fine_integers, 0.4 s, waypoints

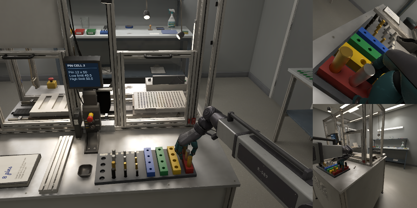R 478 -415 939, -2 3 -100, 90 44 0, 29, tips 15 25 122, 21 70 123, 4 69 123, -13 69 120, -28 66 108. Base. Camera 345 495 1718, 26 -83 -49, -95 -31 2
47774,-41523,93937,-16496,-26416,-219,2905,1526,2548,12196,2064,6958,12270,358,6949,12317,-1288,6931,11952,-2754,6630,10761,0,0,0

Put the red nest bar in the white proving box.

47775,-41506,95282,-16526,-26411,-225,1377,1580,4398,11582,2080,5968,12066,448,6341,12119,-1192,6709,11944,-2739,6634,10760,8,5,-1
